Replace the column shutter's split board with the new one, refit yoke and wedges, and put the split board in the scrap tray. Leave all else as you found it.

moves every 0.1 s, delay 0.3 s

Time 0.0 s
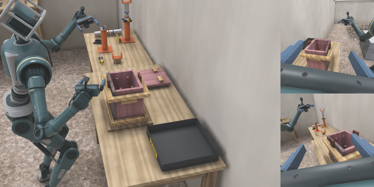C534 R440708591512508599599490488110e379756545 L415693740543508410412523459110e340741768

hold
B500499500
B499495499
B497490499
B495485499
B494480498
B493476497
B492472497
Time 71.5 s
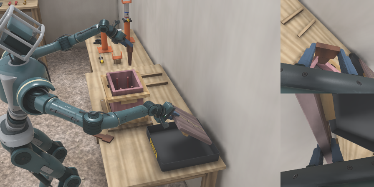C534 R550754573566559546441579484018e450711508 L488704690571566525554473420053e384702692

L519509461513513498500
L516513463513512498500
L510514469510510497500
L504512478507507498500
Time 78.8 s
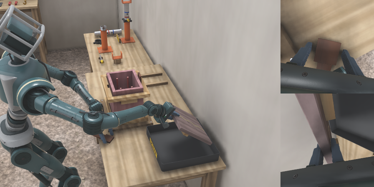C534 R550754573566559546441579484018e450711508 L454810591531594486458500409072e390743655

L500500500500500500460
L499499500500500500460
L499499500500500500460
L500500500500500500490
L500500500500500500490
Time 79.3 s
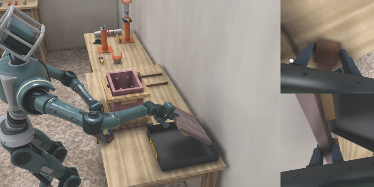C534 R550754573566559546441579484018e450711508 L454810591531594486458500409055e390743655

L500494500499500498490
L499484500499499496500
L497475502498499492500
L493470503496499487500
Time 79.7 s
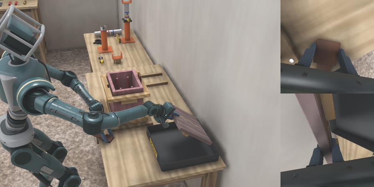C534 R550754573566559546441579484018e450711508 L454809591531594486458500409053e390743655

L489469507493500484500
L485470509492501483500
L484472511491501483500e476509536
L483473513491501484500e473511534
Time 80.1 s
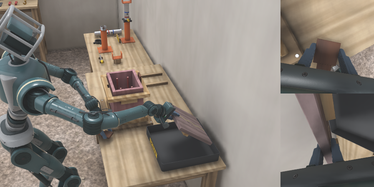C534 R550754573566559546441579484018e450711508 L451797592547586480459502409053e387742667

L484472516492500484500
L486472518493499483500
L488471520493497483500
L489471522493496483500
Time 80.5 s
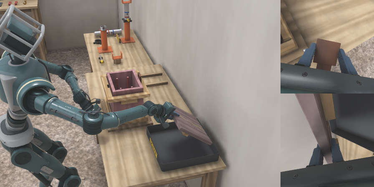C534 R550754573566559546441579484018e450711508 L445786597564571471458500409053e376746682

L491470525494494483500
L493470526495493483500
L495469527496491484500
L497469527497490484500
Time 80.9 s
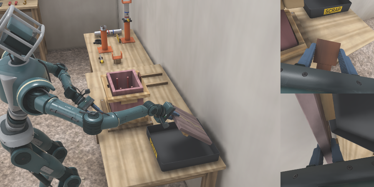C534 R550754573566559546441579484018e450711508 L440774606581549468462501407053e362750692

L498468527498489485500
L499468528499488485500
L500468528500488486500
L502468527500487486500
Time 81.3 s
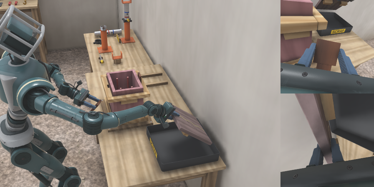C534 R550754573566559546441579484018e450711508 L438760617594526477476503403053e350754696

L504467527500487486500
L505467527500487486500
L507467527501487486500
L509467526501488486500
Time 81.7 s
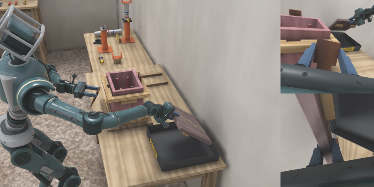C534 R550754573566559546441579484018e450711508 L438746629600506495495505400053e346756696

L512467526500489486500
L514467526499490485500
L514471523499492486500
L512479517499494489500
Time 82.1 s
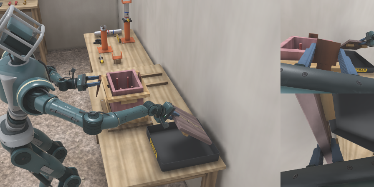C534 R550754573566559546441579484018e450711508 L442732641598485513514505401053e348756695

L508487511500497492500
hold
hold
hold
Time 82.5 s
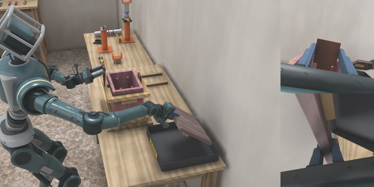C534 R550754573566559546441579484018e450711508 L448721650591467524525500403053e352756693

hold
hold
L499500499
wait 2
L500500500
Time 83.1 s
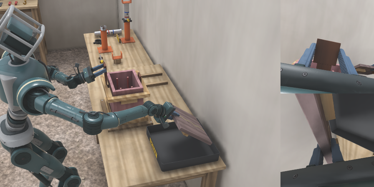C534 R550754573566559546441579484018e450711508 L448720650591466524525500403053e351756693

hold
L500500500
L506503500499500500500
L512507500499501500500
L509513499
L502519499
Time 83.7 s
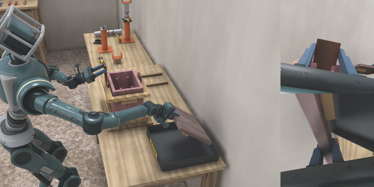C534 R550754573566559546441579484018e450711508 L449721650591466524525500403053e352756693

L499526499
L499530500
L499533500
L499532500
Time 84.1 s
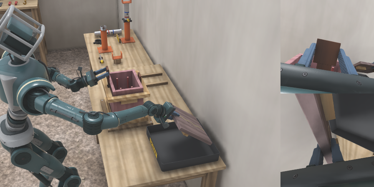C534 R550754573566559546441579484018e450711508 L452731650591466523525499403053e351758691

L499527499
L499520499
L499511500
L500503500e502498502
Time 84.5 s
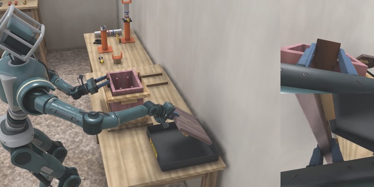C534 R550754573566559546441579484018e450711508 L452744650591466523525499403053e347762689

hold
hold
L500500500500500500500
hold
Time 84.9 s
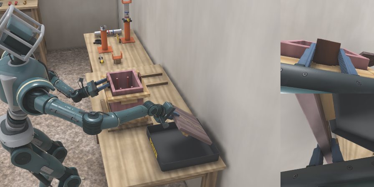C534 R550754573566559546441579484018e450711508 L452744650591465523525500403053e348762689

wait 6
L499500500500500500527
hold
hold
hold
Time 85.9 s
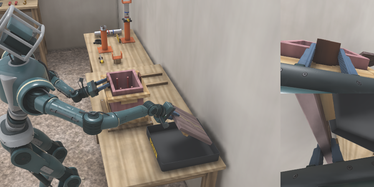C534 R550754573566559546441579484018e450711508 L452744650591465523525500403054e348762689

hold
R501504503 L494502499
R503513508501499498500 L484507497499500501500
R505523511 L476505505
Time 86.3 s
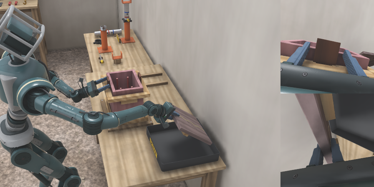C534 R550754573566559546441579484018e450711508 L452745650591465523525500403080e348762689

R507527510501499498500 L472496518
R507530507 L473488530
R506530503 L476484536
R505527501500500499500 L479482538e472474529
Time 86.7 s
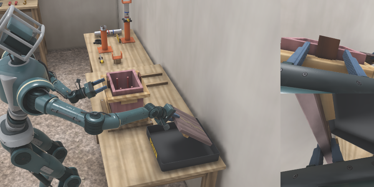C534 R552764577566559547441579484018e452716514 L443746653591466523525499403080e340761693

R505522500500500499512 L480482538500500499500e472471527
R504514500499500500500 L483484532
R501507499 L488488523
L494493513
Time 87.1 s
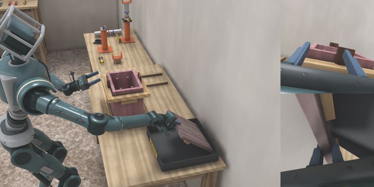C534 R554775579565559548441579483018e453723521 L434739666591466523525499403080e327751705

R500501500500500500510 L498498505
R498504500500500502500 L499500501
R495510499499500505510
R493516499498500506500
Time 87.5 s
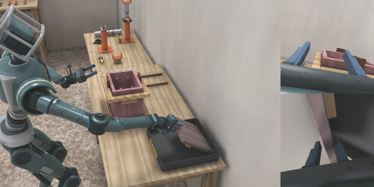C534 R555778578565559547441579483035e454724522 L430735675591466523525499403080e321745708

R492519498498500507510
R491520497498500507500
R491520497498500507511
R492519498498500508500
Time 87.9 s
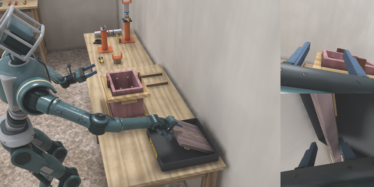C534 R552783578561565546435574482055e454726524 L430735675591466523525499403080e321745708

R494518499498500507510
R495518498498500507500
R495518498498500507500
R494505498498500505500
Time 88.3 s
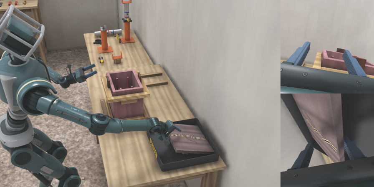C534 R549793577552573544427565479080e454728527 L430735675591466523525499403080e321746708

R489488497
R482477494
R476473493
R469470492
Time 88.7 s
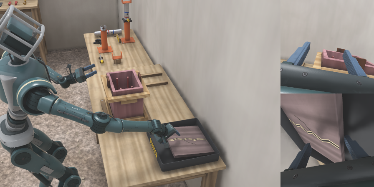C534 R546796577547578542422559478080e454727527 L430735675591466523525499403080e321745708

R463469491
R466472491
R474479494
R484488497
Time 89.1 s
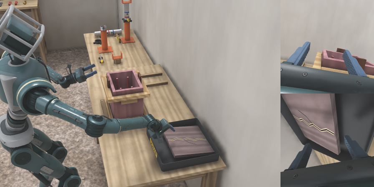C534 R535784573547578542422559478080e449717507 L430735675591466523525499403080e321746708

R493495499
hold
hold
hold
